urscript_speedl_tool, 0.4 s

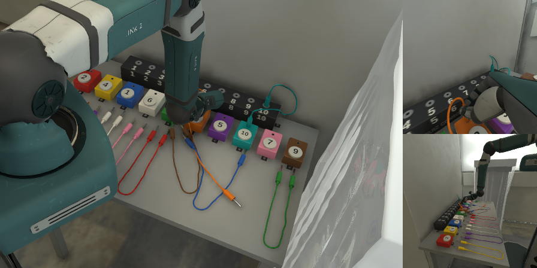R 83 845 893, -18 70 69, 96 -1 27, 0, tips 18 37 124, 17 54 125, 7 44 65. Base. Camera 1653, 7 75 66, 100 -9 0

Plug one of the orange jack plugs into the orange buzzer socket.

speedl(in_tool([-0.019, 0.001, 0.016, 0.00, 0.00, 0.00]), a=5)
rq_move(253)
set_thumb([0.000, 0.000, 0.000])
set_index([0.000, 0.000, 0.000])
set_middle([0.000, 0.003, -0.005])
set_base([0.000, 0.000, 0.000])
